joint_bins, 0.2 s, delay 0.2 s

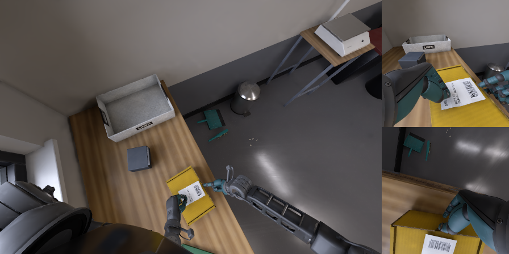R joints 43 43 -102 104 -119 45 -55, 249 -51 60, -43 75 -50, 27 -42 -87, 8, tips 15 30 125, 16 62 125, 6 44 74, -10 40 66. L joints -24 21 -73 107 116 89 -33, 144 25 93, 42 -29 -86, -56 -83 0, 0, tips 16 -43 123, 17 -51 125, 6 -45 63, -10 -43 56. Torso joints 757. Base. Head 26 69. Camera 210 24 895, 33 16 -93, 43 -90 0

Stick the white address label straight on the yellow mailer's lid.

128 128 128 128 128 128 128 0 128 129 128 128 128 128 128 128 128 128 128 128 131 123 130 126 130 127 124 1 128 128 128 128 128 128 128 128 128 128 128 128 128 128 128 128 128 128
